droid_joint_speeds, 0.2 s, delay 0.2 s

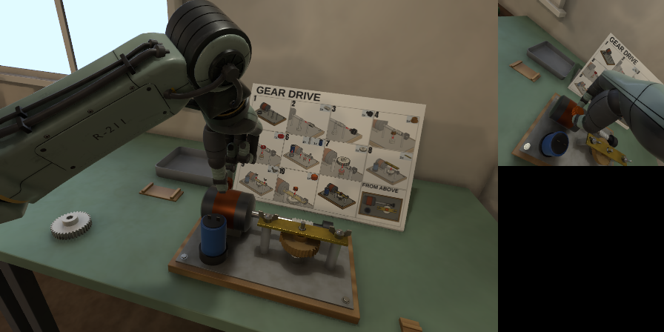R joints 65 23 95 27 -91 -42, 422 -482 152, 0 -1 -100, 96 -27 0, 8, tips 19 37 148, 21 74 150, 8 54 76, -14 50 68. Torso joints 720. Camera -3 -504 410, 88 -4 -47, -1 -100 7

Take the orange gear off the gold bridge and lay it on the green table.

[-0.39, -0.30, 0.39, -0.19, 0.05, 0.34, 1.00, 0.000, 0.000, 0.000, 0.000, 0.000, 0.000, 0.000, 0.000, 0.000, 0.000, 0.000, 0.000, 0.000]
